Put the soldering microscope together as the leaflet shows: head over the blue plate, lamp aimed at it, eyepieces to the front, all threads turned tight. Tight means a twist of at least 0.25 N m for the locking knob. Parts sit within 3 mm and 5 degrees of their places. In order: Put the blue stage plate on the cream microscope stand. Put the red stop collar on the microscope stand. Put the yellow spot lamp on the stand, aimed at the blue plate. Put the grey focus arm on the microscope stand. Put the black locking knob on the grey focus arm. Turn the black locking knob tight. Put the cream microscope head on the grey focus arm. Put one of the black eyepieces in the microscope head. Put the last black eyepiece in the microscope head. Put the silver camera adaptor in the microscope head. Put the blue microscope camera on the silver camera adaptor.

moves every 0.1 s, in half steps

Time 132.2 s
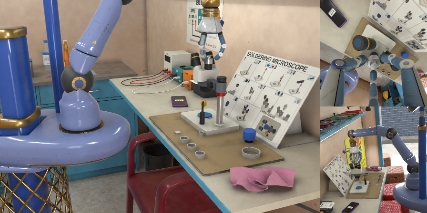C519 R547558570500600502542502409044t500470646i526515646m474515647e469499546

R483452460511496505500
R478470427512496496500
R477488402510494488500
R480498390508494484500
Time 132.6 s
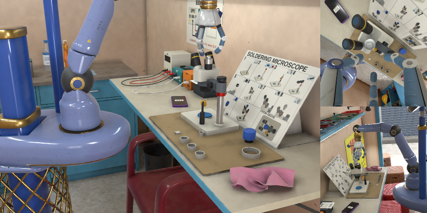C519 R543551557502600509545507411056t500464646i531518646m469518647e461494539

R493502389507494485500
R522504398502498489500
R554504408497502498500
R583506432492508505500
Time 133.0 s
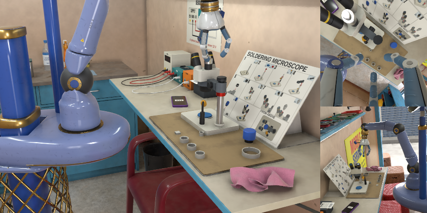C519 R547551536509599512547506412056t500464646i531518646m469518647e460494534

R597508452489510510500
R592508471488510511500
R580506482489508510500
R571506486490508508500
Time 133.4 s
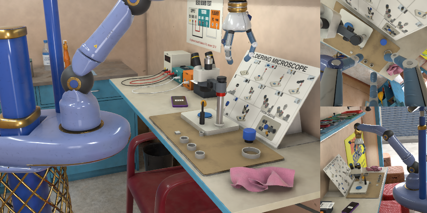C519 R564553528503600506542504409056t500464646i531518646m469518647e485508532

R564528486491508506500
R558562487491508506500
R542588489
R523604491
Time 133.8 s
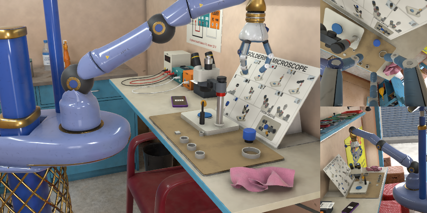C519 R577564524498600500537500407056t500464646i531518646m469518647e501528530

R504608493
R500610496
R503612495500500496500
R503612495
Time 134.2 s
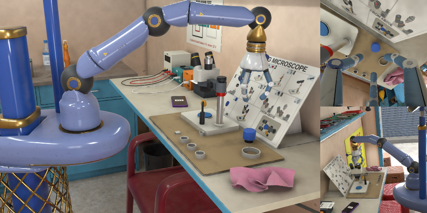C519 R578587523498600500536500407056t500464646i531518646m469518647e498523532

R500606496
R502598497
R502574497
R502550497
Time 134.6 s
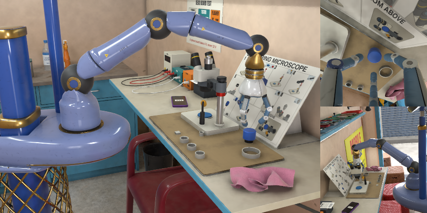C519 R578607522499600500536500407056t500464646i531518646m469518647e500526532

R501526498501500498500
hold
hold
hold
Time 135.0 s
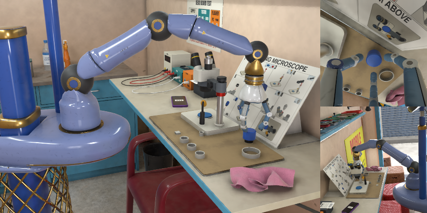C519 R579610521500600500536500407056t500464646i531518646m469518647e500527532

R500506500
R500512500
R502518501
R502522501
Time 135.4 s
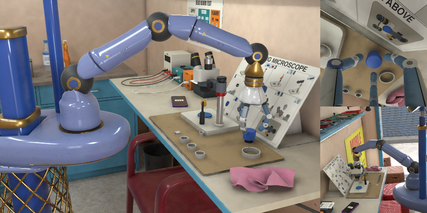C519 R579613521500600500536500407056t500464646i531518646m469518647e501528532

R500524500
R498522499
R500516500
R500512500
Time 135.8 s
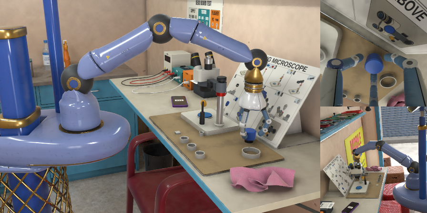C519 R579617521500600500536500407056t500464646i531518646m469518647e502529532

hold
hold
R500500500t500502500i498499500m502498500
Rt500508500i494496500m507496500
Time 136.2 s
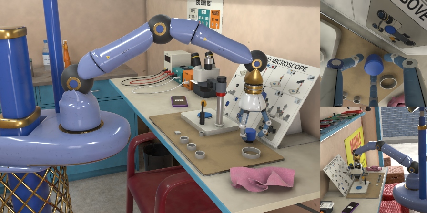C519 R579618522500600500536500407054t500465646i530517646m470517647e502529532

Rt500511500i490495500m510494500
Rt500501500i499499500m502499500
Rt500503499i495497499m506496498
Rt500507497i490495496m511494495
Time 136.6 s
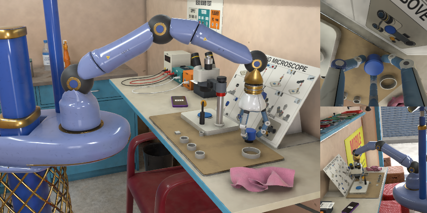C519 R579618522500600500536500407041t500472646i525514646m476514646e502529532

Rt500510496i487493495m514492494
hold
Rt500508497
hold
hold
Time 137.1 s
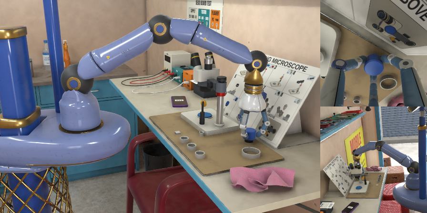C519 R579618522500600500536500407039t500473645i524514646m476513646e502530532

R498474499m512494495
R498446499
R498416499
R500398500
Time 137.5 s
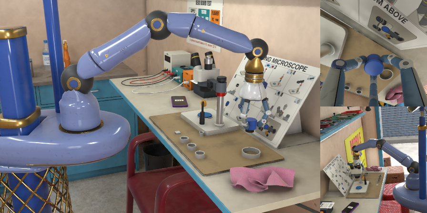C519 R579606521500600500536500407039t500473645i524514646m476513646e500526532

R500388500
R500386500
R499388502
R498388503
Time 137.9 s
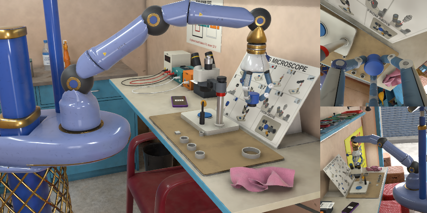C519 R579582521500600500537500407039t500473645i524514646m476513646e497522531

R495390508
R488394519
R474406540500502500500
R461420561
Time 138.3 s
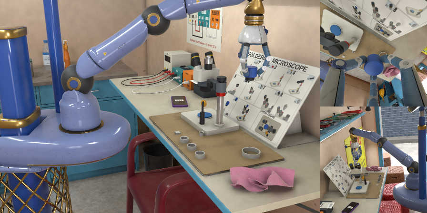C519 R575561527501600500536500407039t500473645i524514646m476513646e497522532

R450440579
R445458586502500501500
R440470590
R440472590502502501500
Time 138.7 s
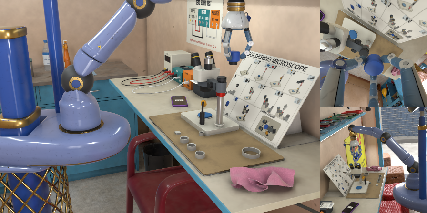C519 R563553545501600500536500407039t500473645i524514646m476513646e485509540

R439472592
R442474591
R441476588503500499500
R447482580
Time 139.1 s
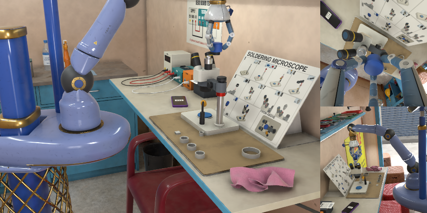C519 R551548564501600501535501406039t500473645i524514646m476513646e473501546

R461498558
R479512534
R490512515
hold
